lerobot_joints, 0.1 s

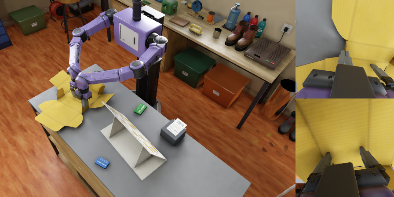R joints 76 15 92 67 -71 -100 -20, 574 -50 835, 0 0 -100, 97 23 0, 92. L joints 89 19 79 63 -67 -89 84, 643 116 886, 15 3 -99, 22 -98 0, 2. Torso joints 740. Base. Camera 1099 1035 2065, -51 -42 -75, -69 73 6
{"right_j1.pos": 75.9, "right_j2.pos": 15.2, "right_j3.pos": 92.2, "right_j4.pos": 66.7, "right_j5.pos": -70.9, "right_j6.pos": -100.3, "right_j7.pos": -20.4, "right_grip.pos": 98, "left_j1.pos": 89.4, "left_j2.pos": 19.2, "left_j3.pos": 79.0, "left_j4.pos": 62.7, "left_j5.pos": -66.7, "left_j6.pos": -89.1, "left_j7.pos": 83.7, "left_grip.pos": 2, "t1.pos": 740.5, "forward.pos": 0.0, "left.pos": 0.0, "turn_left.pos": 0.0}

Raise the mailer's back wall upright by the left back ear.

{"right_j1.pos": 74.8, "right_j2.pos": 14.7, "right_j3.pos": 91.9, "right_j4.pos": 65.5, "right_j5.pos": -72.3, "right_j6.pos": -98.7, "right_j7.pos": -21.4, "right_grip.pos": 98, "left_j1.pos": 90.4, "left_j2.pos": 20.4, "left_j3.pos": 78.9, "left_j4.pos": 65.8, "left_j5.pos": -66.1, "left_j6.pos": -89.9, "left_j7.pos": 85.2, "left_grip.pos": 5, "t1.pos": 740.0, "forward.pos": 0.1, "left.pos": 0.0, "turn_left.pos": 0.0}
